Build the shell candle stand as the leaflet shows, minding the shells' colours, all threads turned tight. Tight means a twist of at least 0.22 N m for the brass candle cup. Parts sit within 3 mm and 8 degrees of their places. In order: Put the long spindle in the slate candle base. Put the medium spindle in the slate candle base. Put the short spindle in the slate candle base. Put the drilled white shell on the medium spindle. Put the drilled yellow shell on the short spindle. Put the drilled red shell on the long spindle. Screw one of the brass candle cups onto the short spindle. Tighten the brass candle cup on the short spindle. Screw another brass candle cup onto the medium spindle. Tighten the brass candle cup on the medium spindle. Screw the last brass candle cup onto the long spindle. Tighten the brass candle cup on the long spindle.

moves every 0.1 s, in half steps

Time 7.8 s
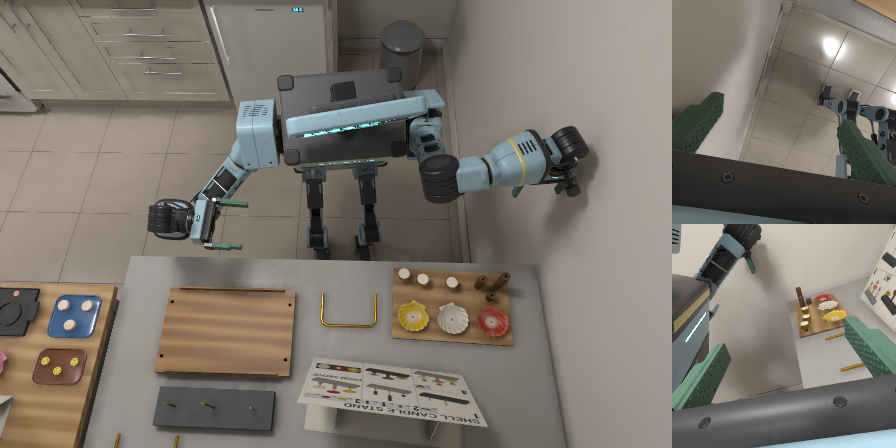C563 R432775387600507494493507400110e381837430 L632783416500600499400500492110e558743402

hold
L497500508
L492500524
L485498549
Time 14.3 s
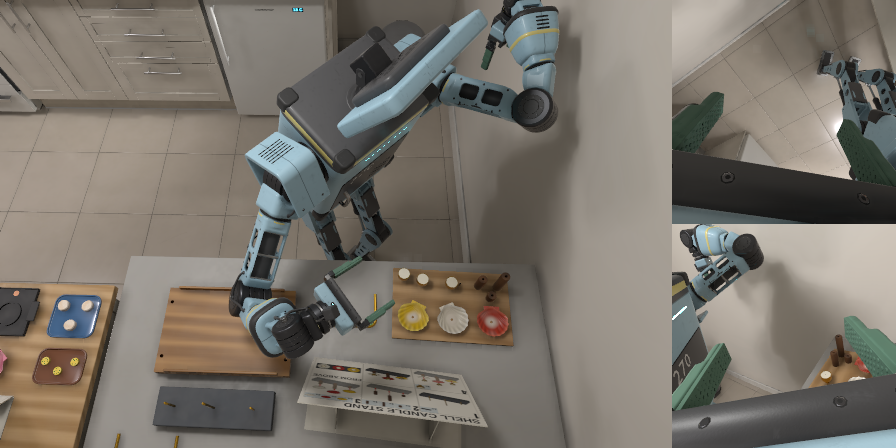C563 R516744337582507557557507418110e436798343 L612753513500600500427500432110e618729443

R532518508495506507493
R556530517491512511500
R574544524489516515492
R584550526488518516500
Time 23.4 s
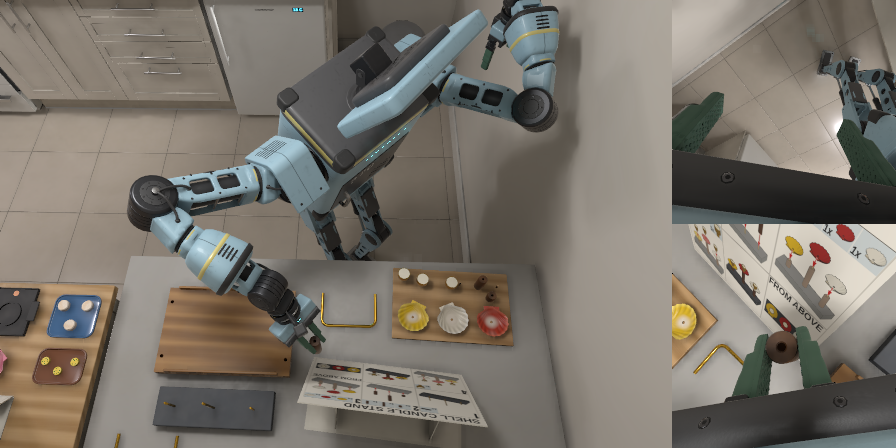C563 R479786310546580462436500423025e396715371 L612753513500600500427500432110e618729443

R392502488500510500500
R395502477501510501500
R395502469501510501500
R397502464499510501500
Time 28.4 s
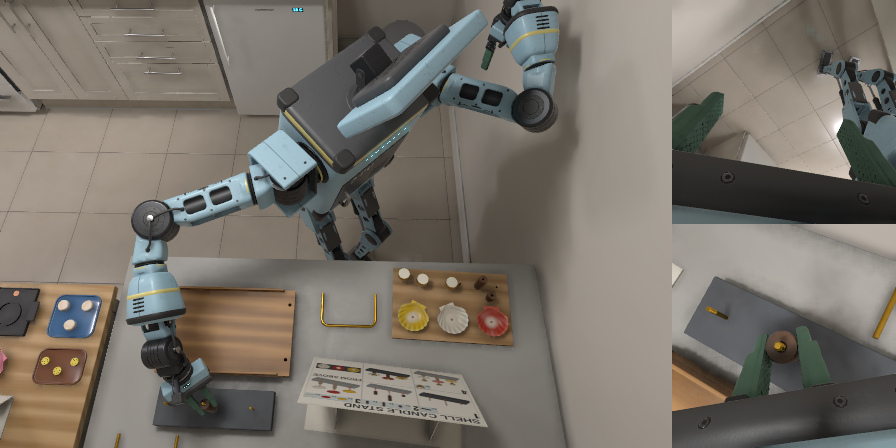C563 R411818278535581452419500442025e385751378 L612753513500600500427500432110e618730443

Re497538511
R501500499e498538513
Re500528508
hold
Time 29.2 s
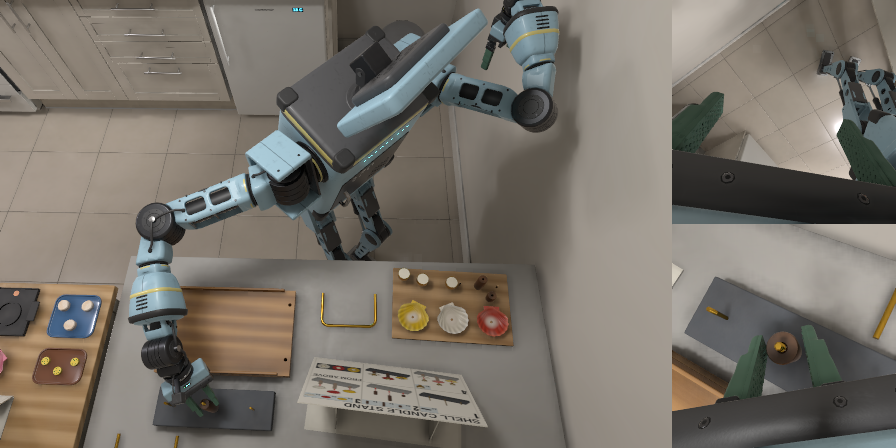C563 R411818278535580452419500442031e384758380 L612753513500600500427500432110e618729443

hold
hold
hold
R500498500
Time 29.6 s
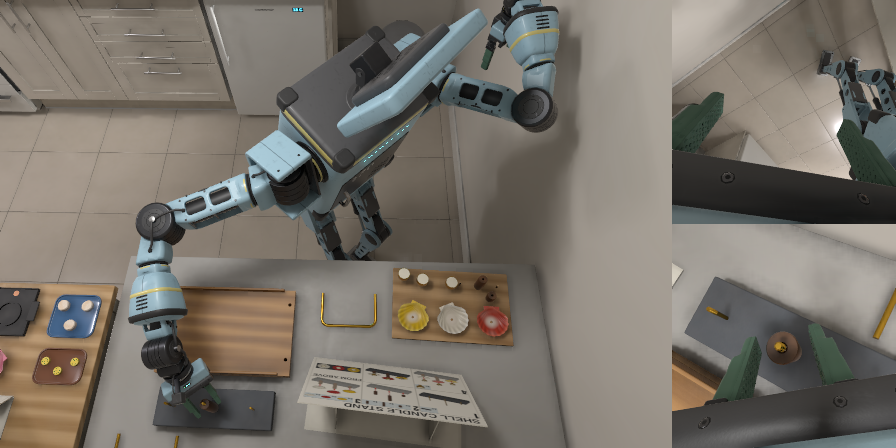C563 R411818278535580452419500442047e384758380 L612753513500600500427500432110e618729443

R498484504
R494466508
R491438514
R492414515e492482524
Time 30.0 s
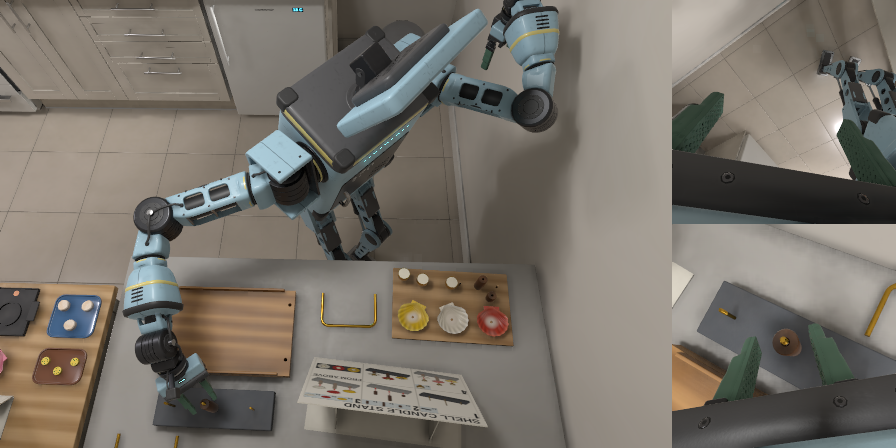C563 R410810279535580452419500442047e383756382 L612753513500600500427500432110e618729443

R508402514e493484522
R530408515500498500500e497482511
R561436525e497482514
R586464538501496499500e497484514
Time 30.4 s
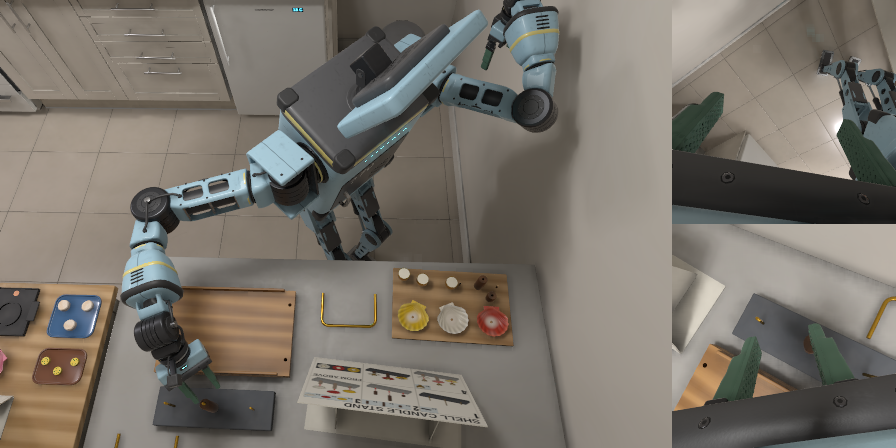C563 R418791285535581452419500441047e382752386 L612753513500600500427500432110e618729443

R600486544501494499500e497486511
R603496547e498488507
R604500546500496500500e500490500
R603500544500494500500e502492490
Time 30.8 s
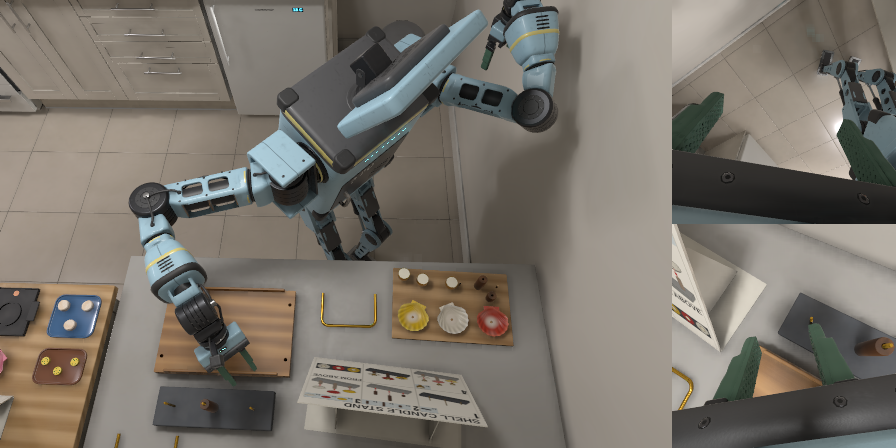C563 R440790295536581453421499439047e382749387 L612753513500600500427500432110e618730443

R603500544e504492483
R603502547501496499500e508494471
R603502547501494499500e512496462
R603498544e515496451
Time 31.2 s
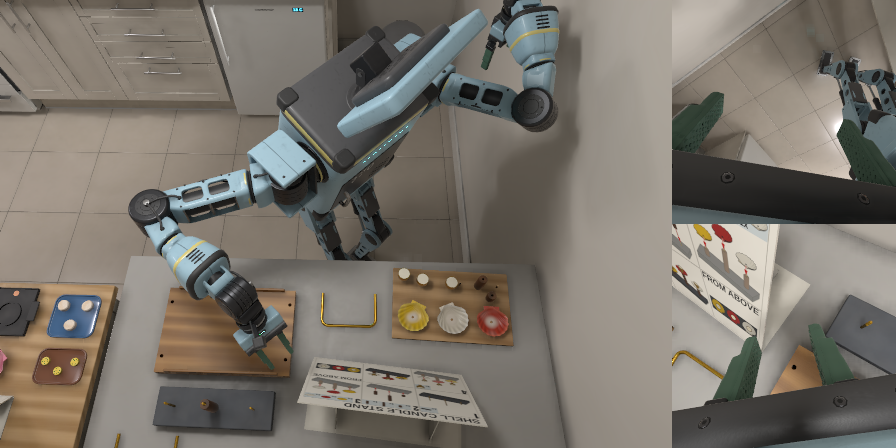C563 R462790304537581454423500436047e383748382 L612753513500600500427500432110e618729443

R606500527503496500500e527500426
R610496505501494499500e542504404
R612500498
R612496501500496500503
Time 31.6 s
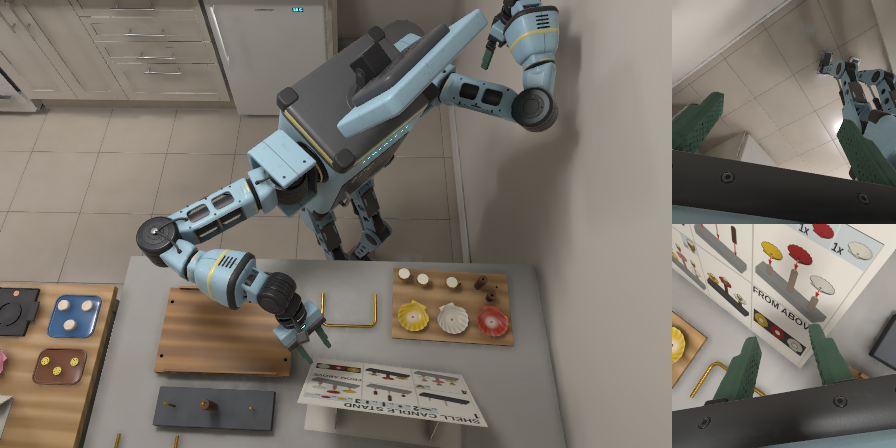C563 R486790306539581456425500434047e391748363 L612753513500600500427500432110e618729443

R611500512501496501500
R610498519500496500500
R606498527500496500500
R603500533500496500500
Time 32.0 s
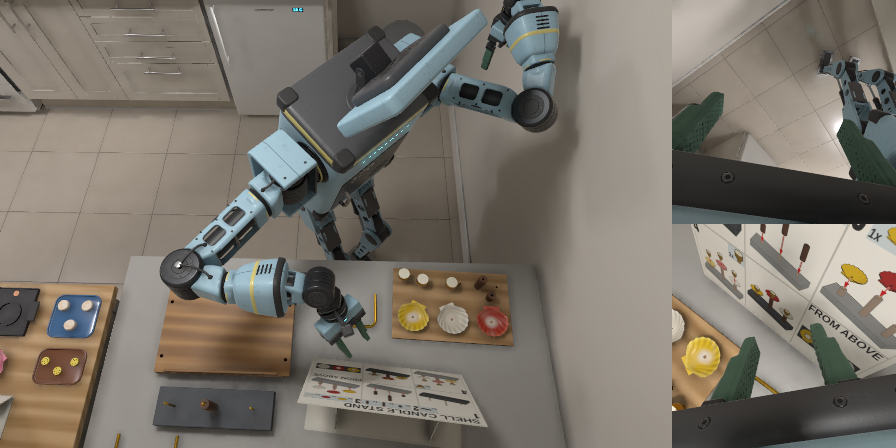C563 R509789311540581457427500432050e408750343 L612753513500600500427500432110e618729443

R600500541500496500500
R600500550500496500500
R595500557500496500500e604502445
R591502563500496500500
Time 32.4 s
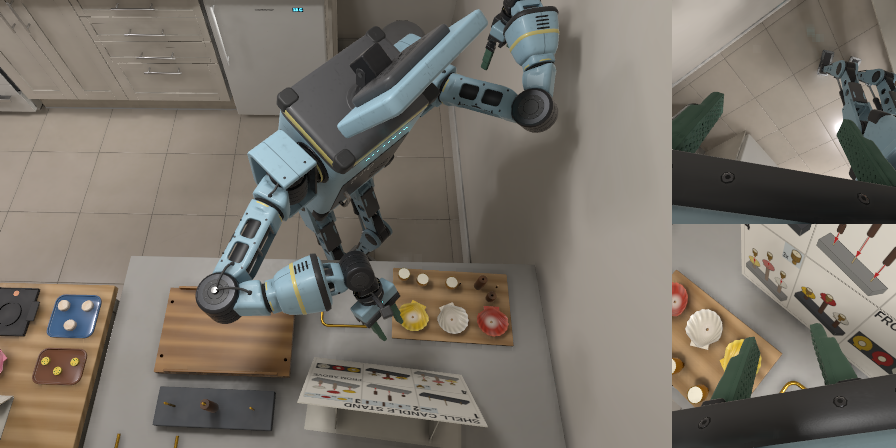C563 R530789322541581459429500430050e430752330 L612753513500600500427500432110e618729443

R583502570500496500500
R580502576500496500500
R574504581500496500500e615500481
R574504584500496500500e619498488
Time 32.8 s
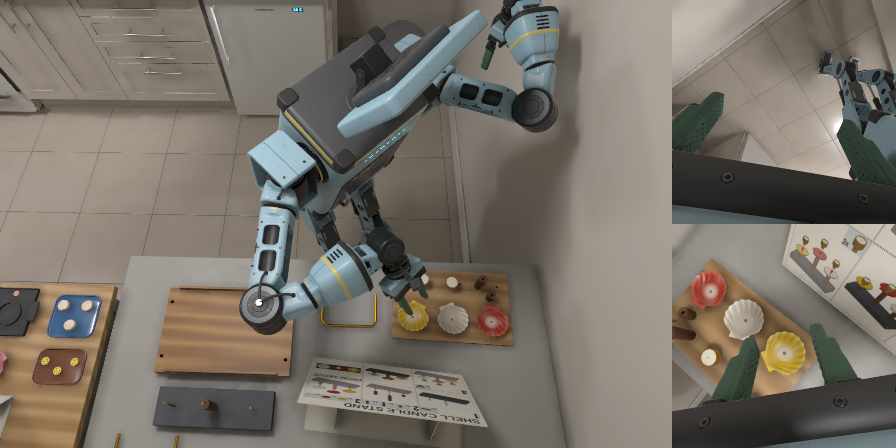C563 R547790339542581460431500428050e454752323 L612753513500600500427500432110e618729443

R580502573500496500500e620500498
R589502559501496501500e620502507
R600500550500494500500e618498516
R601502545
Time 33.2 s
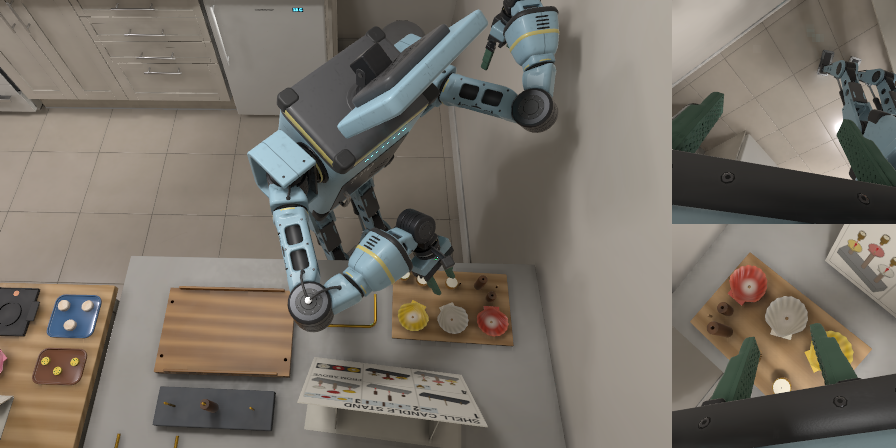C563 R567791351543582461433500426050e480752324 L612753513500600500427500432110e618730443

R601498545500496500500
R601500545500496500500
R601510545500494500500
R597524544500494500503
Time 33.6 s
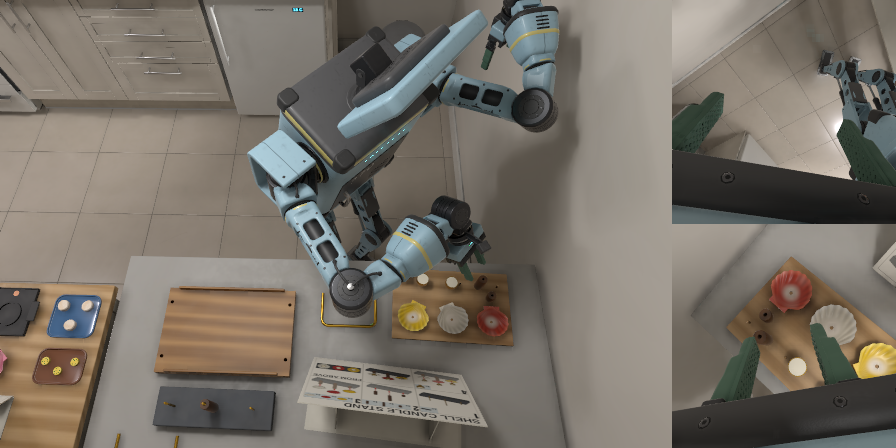C563 R586791360543582462435500424050e503753333 L612753513500600500427500432110e618729443

R578550535e565520541
R558578525500498497500e544536533
R533598513e522550521
R513606505
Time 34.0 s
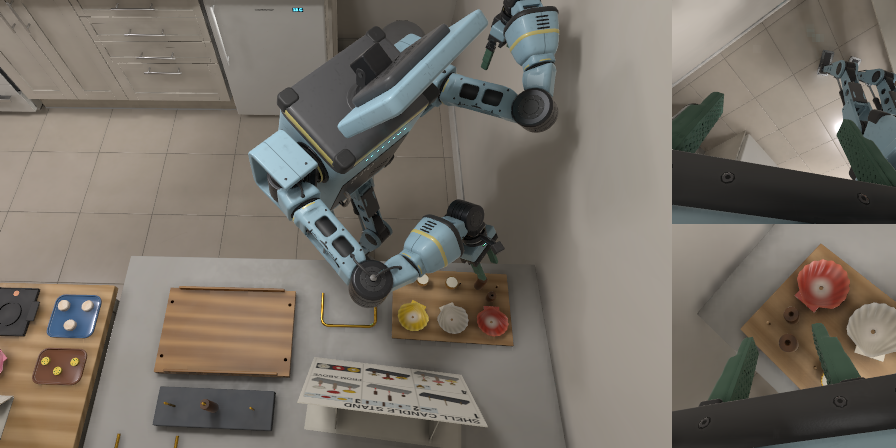C563 R600809366544582463436500423053e514760340 L612753513500600500427500432110e618729443

R500586500
R499558501
R500530500
hold
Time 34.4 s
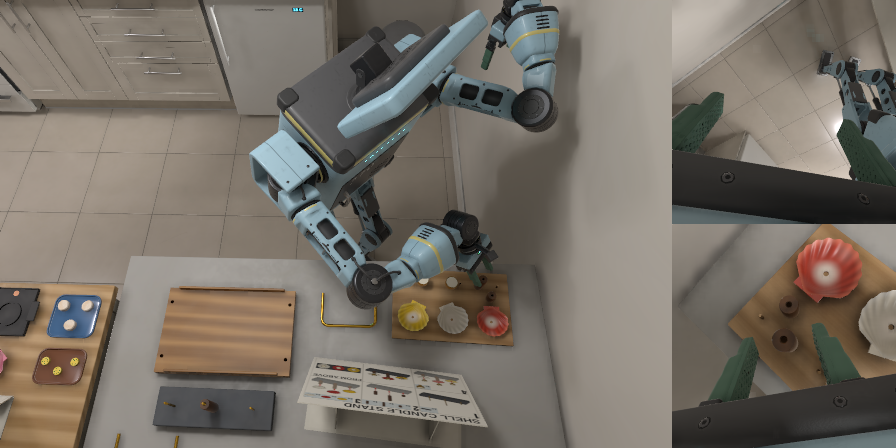C563 R600819366544582463436500423053e513767342 L612753513500600500427500432110e618729443

hold
hold
R503512497
R507526496
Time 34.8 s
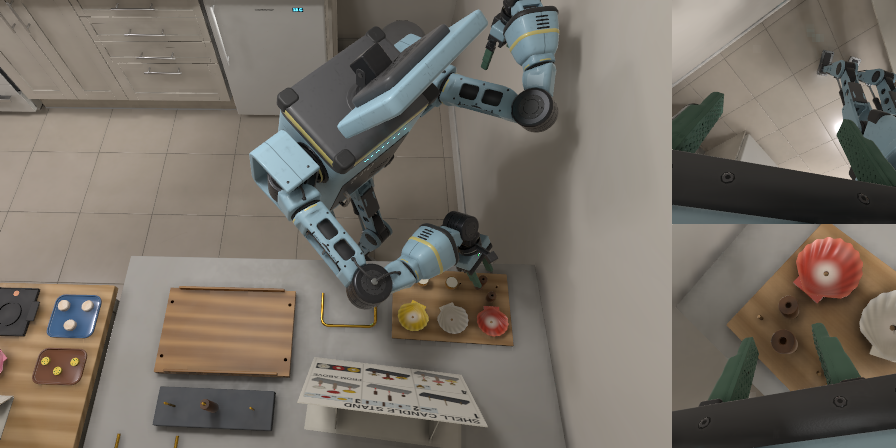C563 R600821366544582463436500423053e513768342 L612753513500600500427500432110e618729443

R510542496
R510548496
R506542497
R503530497
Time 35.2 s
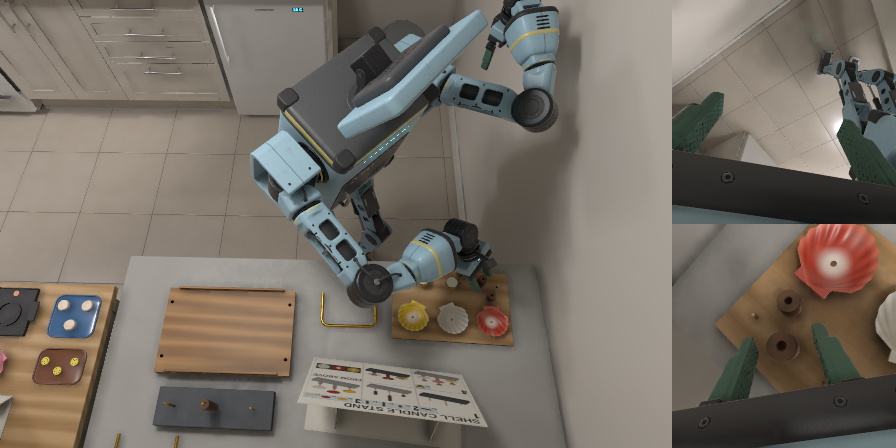C563 R602830365544582463436500423053e514773344 L612753513500600500427500432110e618729443

R501514499
hold
hold
R500500500500500500494
hold
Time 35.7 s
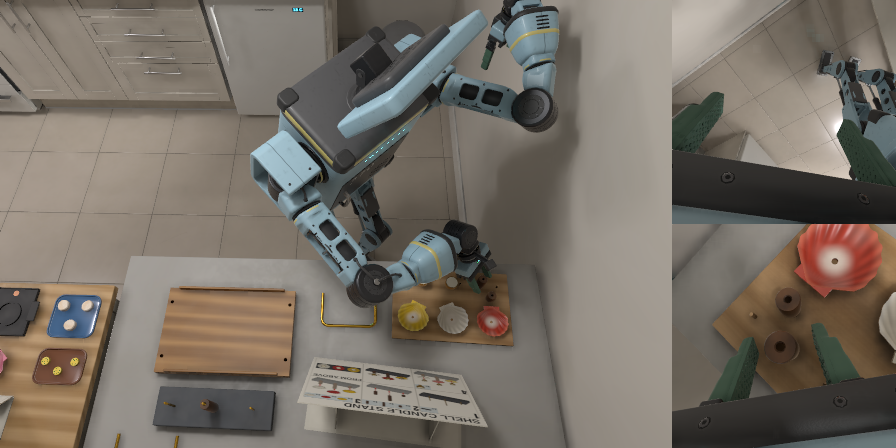C563 R602831365544582463436500423048e514774344 L612753513500600500427500432110e618729443

R500500500500500500494
hold
R500500500500500500494
hold
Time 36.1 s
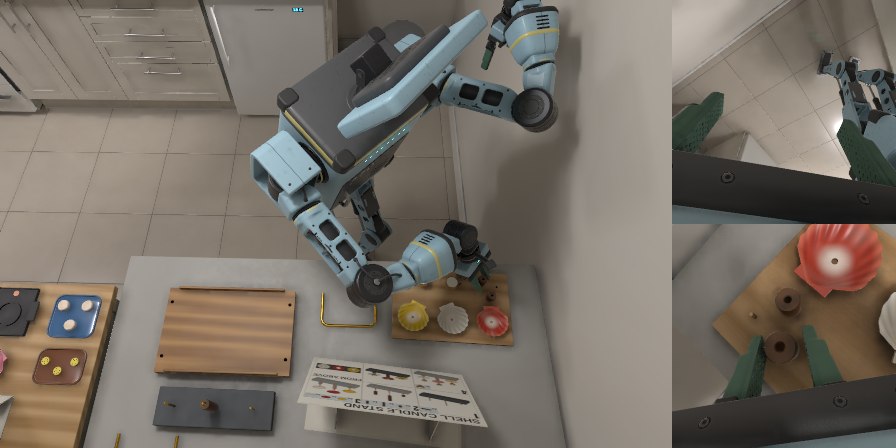C563 R602831365544582463436500423036e514774344 L612753513500600500427500432110e618729443

R500500500500500500494
hold
R500500500500500500494
hold
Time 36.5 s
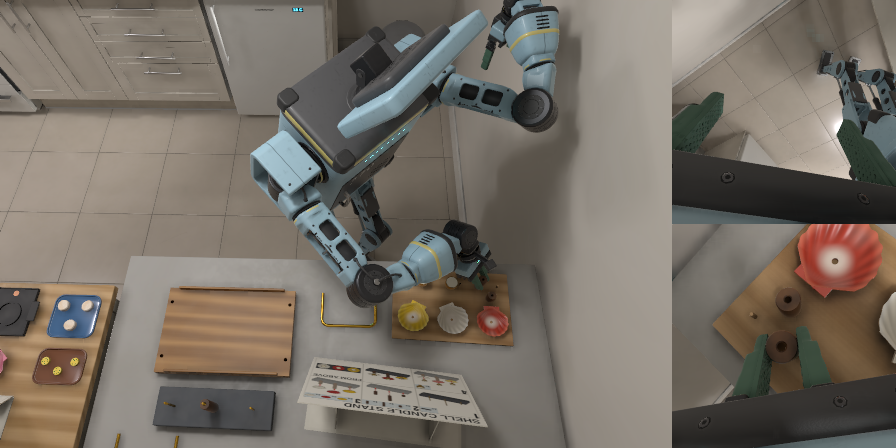C563 R602831365544582463436500423025e514774344 L612753513500600500427500432110e618729443

R500500500500500500494
hold
hold
hold
R500482500
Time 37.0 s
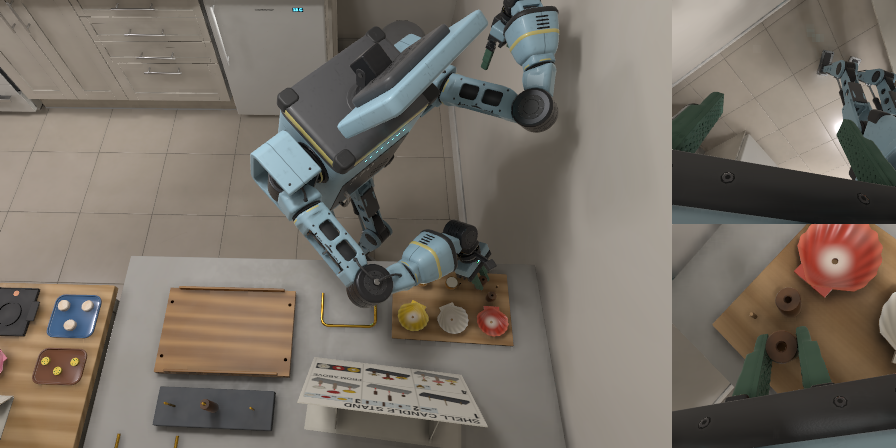C563 R602831365544582463436500423025e514774344 L612753513500600500427500432110e618729443

R499460499
R487434495e492458483
R471420489500502500500
R443426479500506500500
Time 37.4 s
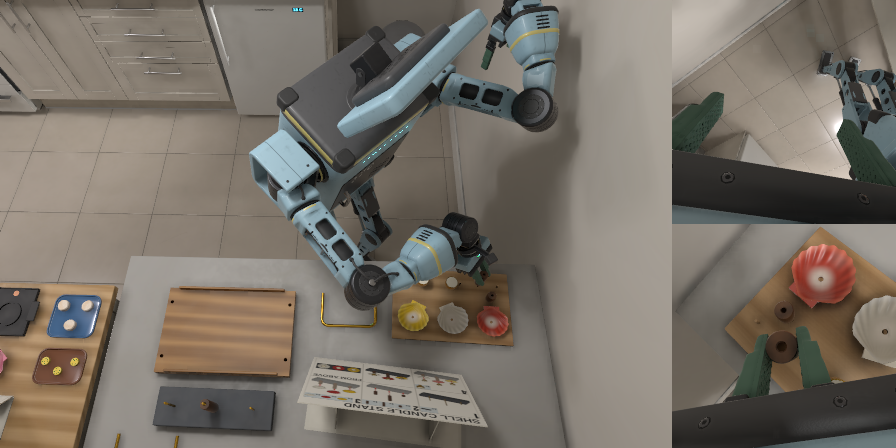C563 R599819364545581463436500423024e512767340 L612753513500600500427500432110e618729443

R416446471499510501500
R402454465500510500500
R402456465500510500500
R401458463501512501500e421472461
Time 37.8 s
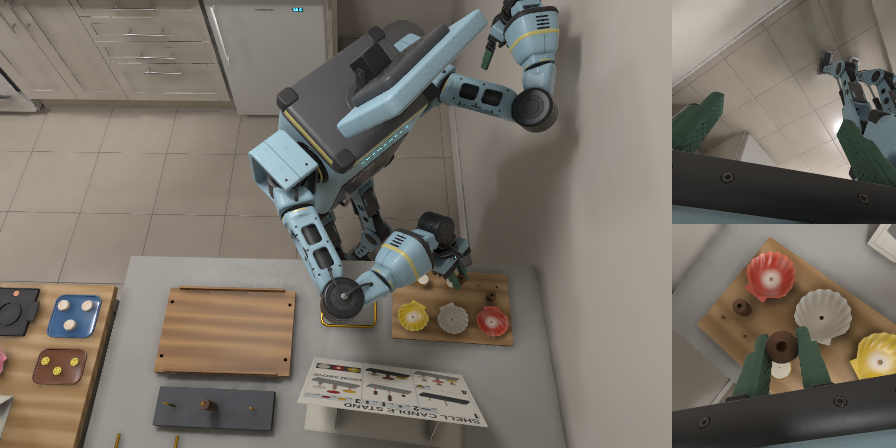C563 R578807356542581459430501428024e497762331 L612753513500600500427500432110e618729443

R400458464500512503500e417470465
R400464464500510503500e411476471
R400470462500508500500e402480476
R407480446500508500500e393486481
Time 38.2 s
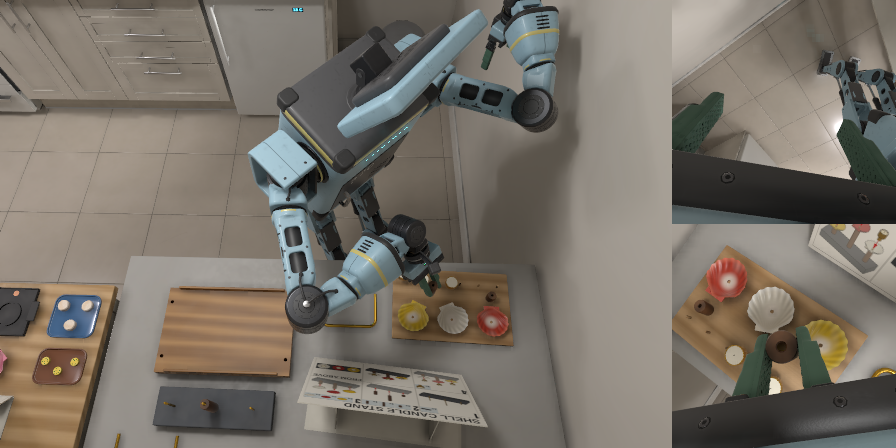C563 R556799348539581457426501433024e477756324 L612753513500600500427500432110e618729443

R418488431500510500500e390488490
R429496419501508501500
R430502415501506501500
R427504415500506500500
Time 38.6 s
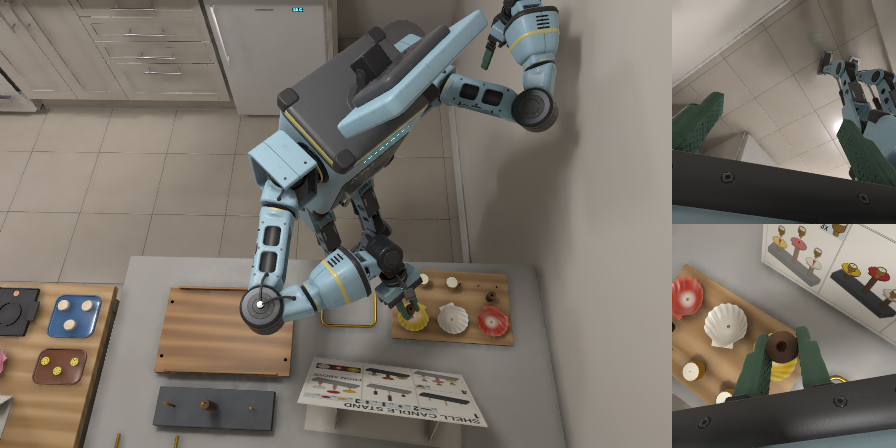C563 R540798331536582455422500437024e453755323 L612753513500600500427500432110e618729443

R420502419497506500500
R415502426497506500500
R412502434500506500500
R406502439
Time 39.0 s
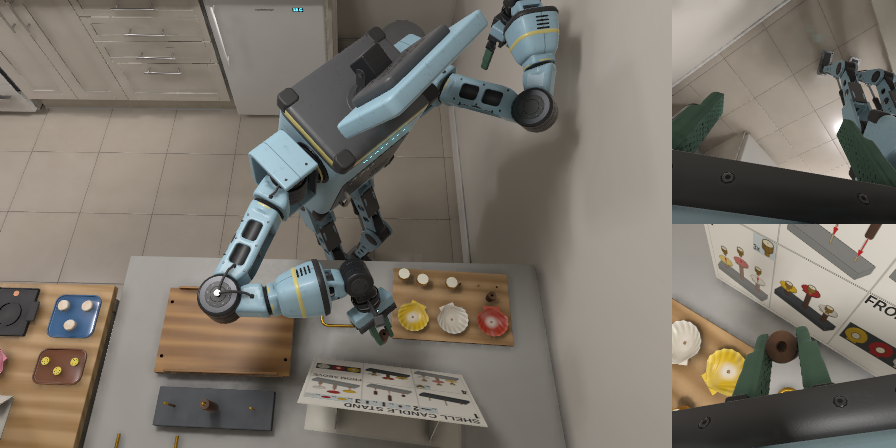C563 R524799317535581453420500440024e429754330 L612753513500600500427500432110e618729443

R400500445500504500500
R399500455500506500500
R394500461
R392500468500504500500
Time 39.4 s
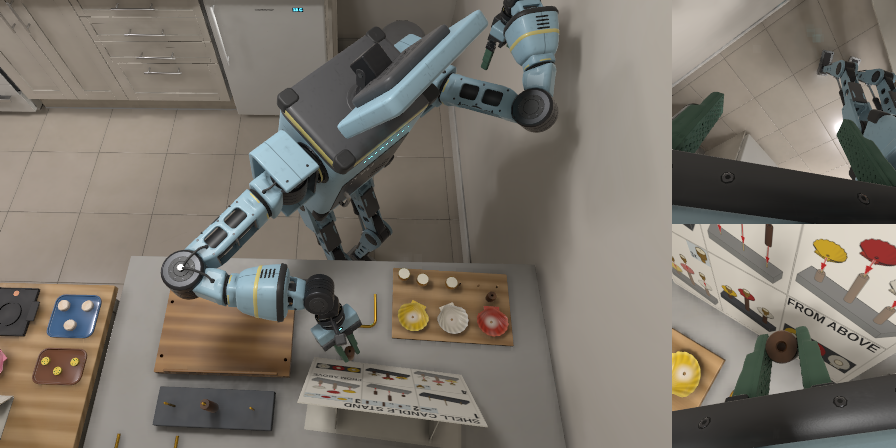C563 R500799306533581452418500443024e408751344 L612753513500600500427500432110e618729443

R392498477500504500500e421488583
R390498487500506500500e430492589
R388498494500506500500e434492596
R387500501
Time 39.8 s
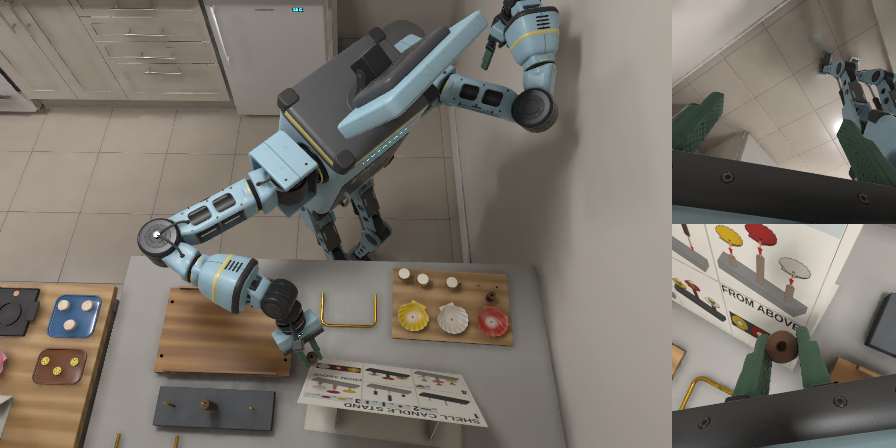C563 R476799303531581451416500446024e392749363 L612753513500600500427500432110e618730443

R388496508499504501500
R390498516500506500500
R393496522500508500500e466490607
R392496521500508500500e474494605
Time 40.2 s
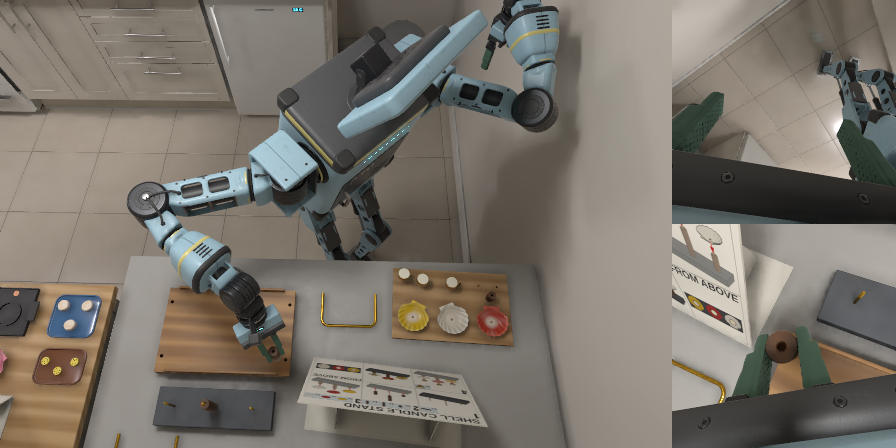C563 R455798306529581450414500449024e382745386 L612753513500600500427500432110e618729443

R395498515501506501500e483494591
R395502495501506501500e493494563
R394502473500506500500e495500539
R393504463500506500500e498506521
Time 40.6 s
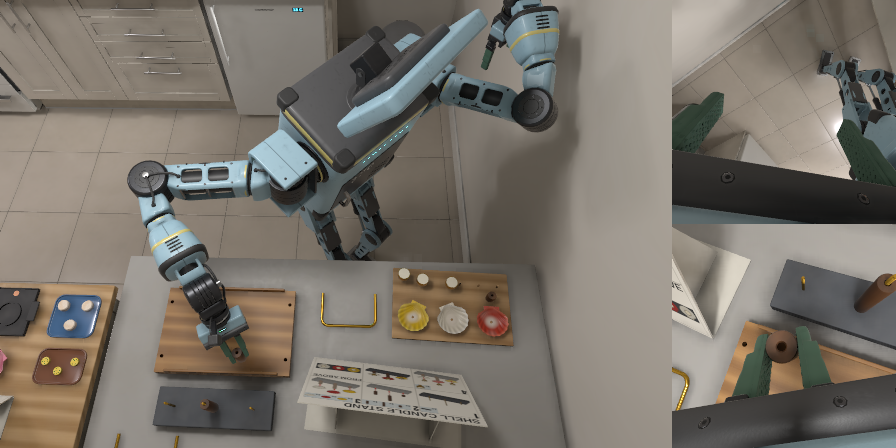C563 R429798305527582449412500453024e380745401 L612753513500600500427500432110e618729443

R393506463500508500500e500510511
R394508464500508503500e500514503
R393508463500508503500e500516494
R395510463500508500500e499518487
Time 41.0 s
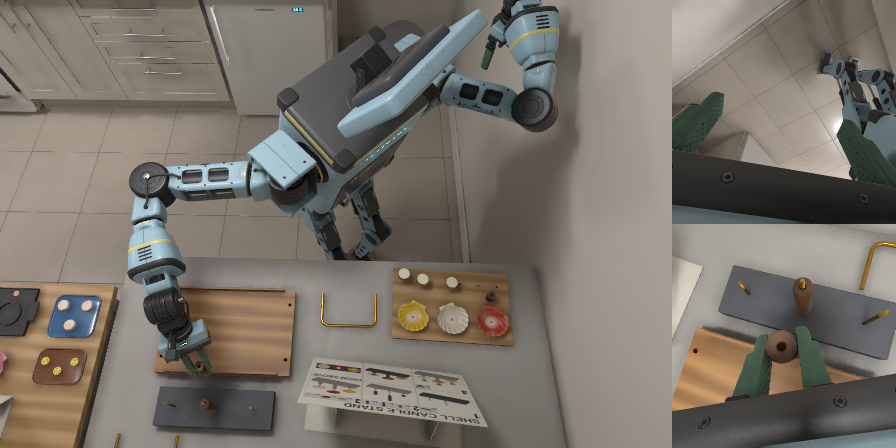C563 R406800297524582448409500458024e380748402 L612753513500600500427500432110e618729443

R394512461500510500500e501520480
R395512463499508501500
R400512467500508503500
R422508474499506501500
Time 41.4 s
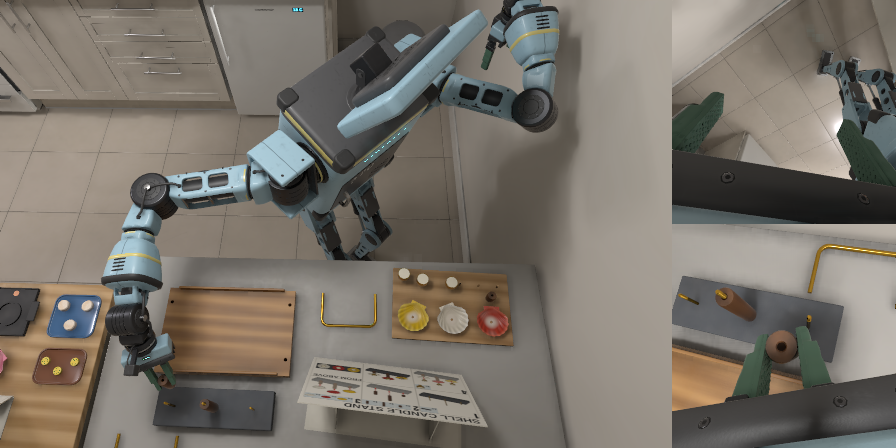C563 R385803289521582446407500463024e380752396 L612753513500600500427500432110e618729443

R448506482499506501500
R475502490
hold
hold
